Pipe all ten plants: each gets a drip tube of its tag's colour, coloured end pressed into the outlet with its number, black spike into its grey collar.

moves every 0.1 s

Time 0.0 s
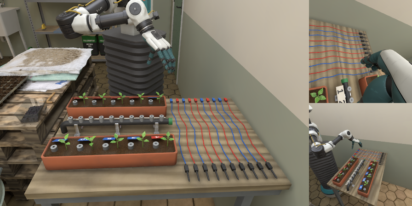C533 R509583445500600500580500440096t515488623i521606624m504606625r487607622l472604602e413551483

R502499501
Rm500498500
Ri498500500m500481499r500489501l500498501
Ri496500500m500456485r500458494l502476507
R501498501i495500500m502444462r502436467l506446496
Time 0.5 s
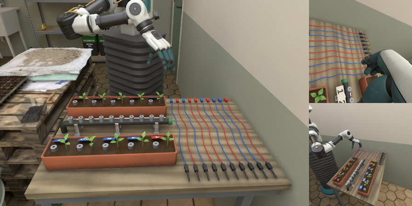C533 R509583445500600500580500440087t515488623i518605624m504573618r487578620l473590608e414552483

Rm502458456r503448447l507438468
Ri498500500m502481468r502475456l504461454
Rl502488462
Rm500499494l500500484
Rt500501500i499499500m500500495r500501495l501501494
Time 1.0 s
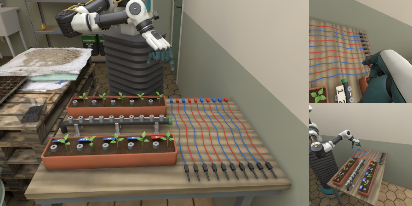C533 R509583445500600500580500440072t515488623i516605624m506543577r490539570l478538562e413550483

R502497501t500511501i499489501
R502495501t500514501
R502494501t500515501i500485501
Rt500513500i500487500
Rt499513500i500487500
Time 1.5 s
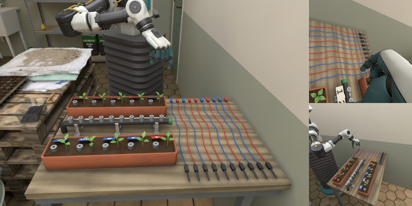C533 R509581445500600500580500440043t515507624i515586625m506544574r490540567l479539559e413550483

Rt500513500i500488500
Rt500512500i500488500
Rt500510500i500488500
Rt500509500i500488500
R501498500t500509500i500495500
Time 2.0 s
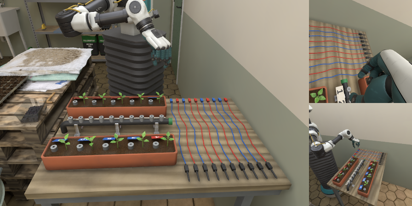C533 R509582445500600500580500440018t515523624i515568625m506543574r490540567l479539559e413550483

R501492501t500508500i500495500e501498501
R502482501t500503500i500496500e504499502
R502474501i500497499e505495502
R502474501t502516495i503483495m500500498r500500498l500500499e505491502
R502476501t500504499i500495499m500501500r500500499l500499500e505489502
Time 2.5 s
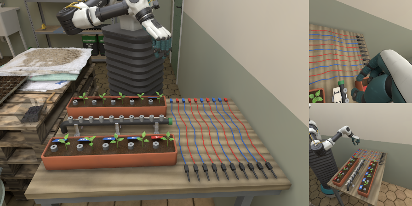C533 R509571445500600500580500441000t516535623i517557623m506543573r490540566l479539559e415547483

R502482501t501516495i502485495m500500498r500501498l500500499e503490503
R501492501t499493502i498509502m500500501r500500501l500500501e501494503
Ri499509502m500500501r500500501
hold
hold
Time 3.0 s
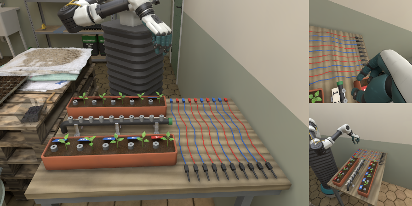C533 R509569445500600500580500440008t515531624i516563625m506544574r490540566l478539560e416545484

hold
R504500503501498500500t500499500
R506505507503496500500
R509513512507492500500
R513519517510488501500
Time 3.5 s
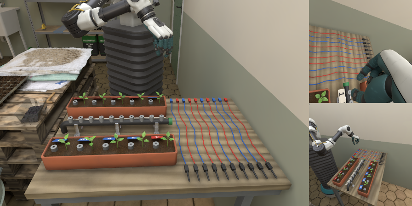C533 R511573448500600507585504447009t515530624i516564625m506544574r490540566l478539560e419550485

R518526523513484501500
R521530528515481500500
R522533530516479500500
R522533531516478499500
R521534531516478499500
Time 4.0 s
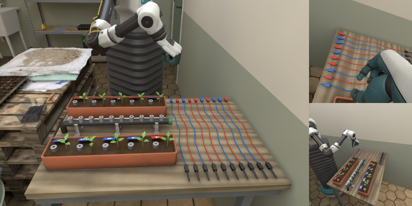C533 R521589463492594532598514483009t515530624i516564625m506544574r490540566l478539560e438571491

R520534530515478499500
R520533528513478498500
R519533526512479497500
R515536521510481498500
R510540516508484499500
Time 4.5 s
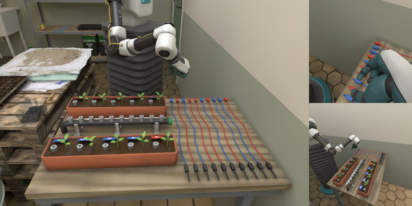C533 R529608476480586548597510522009t515530624i516564625m506544574r490540566l478539560e460581501

R506543510506486500500
R503546506504489500500
R502544503502492500500
R501539502501494500500
R500531502
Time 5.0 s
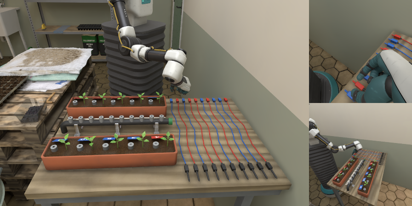C533 R531631479472582550592508539009t515530624i516564625m506544574r490540566l478539560e474582505

R499524501
R499515501499500500500
R500508501
R500503501
hold
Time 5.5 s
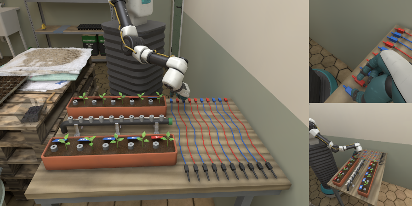C533 R530638479471582549592509539009t515530624i516564625m506544574r490540566l478539560e477581505

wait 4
R500497502
R500496502
hold
hold
hold
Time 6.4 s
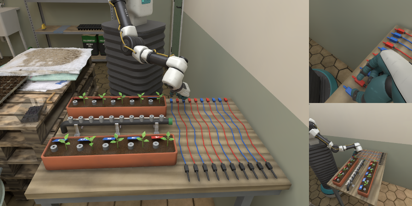C533 R530637479471582549592509539009t515530624i516564625m506544574r490540566l478539560e476581506

R498501502500497500500t500498500i499502500
R496505502500494500500
R494510503500492500500
R494512504500490500500
R494512505500492500500
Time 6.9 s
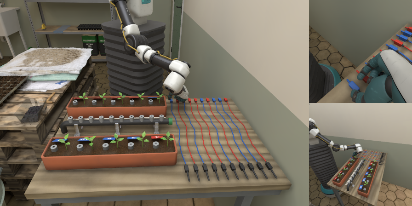C533 R528642479466582546586508550012t515528624i515565625m506544574r490540566l478539560e481579505

R495509505499495500500
R495506504
R497503504
R499501503
R500499502
